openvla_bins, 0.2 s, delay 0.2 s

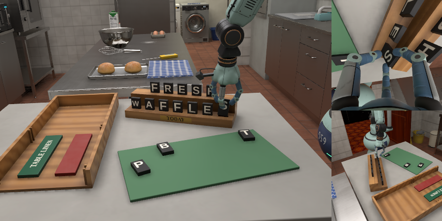R 202 -30 1107, 4 82 58, 36 -55 76, 33, tips 0 -21 145, 23 11 146, -25 11 146. Base. Camera 481, -4 -93 -37

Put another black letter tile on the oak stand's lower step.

127 132 126 140 131 119 34 128 128 128 128 128 128 128 128 128 128 128 128
